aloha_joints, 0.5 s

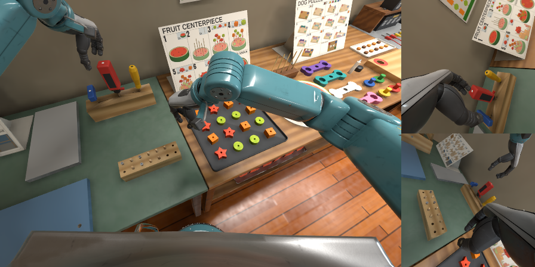R joints 71 17 -72 109 52 -75 29, 433 54 981, 0 -1 -100, 58 82 -1, 11, tips 16 28 124, 15 64 125, 6 43 74. L joints 76 46 -49 97 43 -94 28, 586 330 1091, 1 26 -97, -100 1 -1, 58, tips 15 -10 125, 21 -84 125, 4 -83 125. Torso joints 324. Base. Camera 133 1 1368, 56 1 -83, 2 -100 0
[1.320, 0.811, -0.850, 1.701, 0.757, -1.639, 0.484, 0.61, 0.015, -0.010, 0.125, 0.021, -0.084, 0.125, 0.004, -0.083, 0.125, 1.247, 0.301, -1.249, 1.895, 0.906, -1.306, 0.512, 0.11, 0.016, 0.028, 0.124, 0.015, 0.064, 0.125, 0.006, 0.043, 0.074, 0.324, 0.000, 0.000, 0.000]

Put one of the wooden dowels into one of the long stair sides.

[1.232, 0.882, -0.730, 1.952, 0.961, -1.669, 0.748, 0.60, 0.015, -0.010, 0.125, 0.021, -0.084, 0.125, 0.004, -0.083, 0.125, 1.191, 0.115, -1.340, 1.656, 0.926, -1.131, 0.267, 0.11, 0.016, 0.028, 0.124, 0.015, 0.065, 0.125, 0.006, 0.043, 0.075, 0.324, 0.000, 0.000, 0.000]
